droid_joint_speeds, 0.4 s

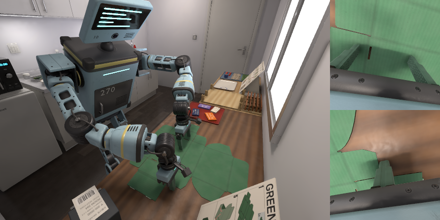R joints 93 16 -75 52 64 -76 25, 668 -158 15, 17 2 -99, 18 -98 1, 0. L joints 119 16 -123 84 88 -59 80, 561 105 20, 16 6 -99, 18 -98 -3, 110. Torso joints 432. Base. Camera 879 -470 586, -55 68 -49, 78 63 0

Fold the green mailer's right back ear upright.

[0.00, -0.03, 0.00, -0.06, 0.00, 0.02, -0.03, 1.00, -0.04, -0.05, -0.07, -0.08, 0.01, 0.08, -0.02, 0.00, -0.003, 0.000, 0.000, 0.000]
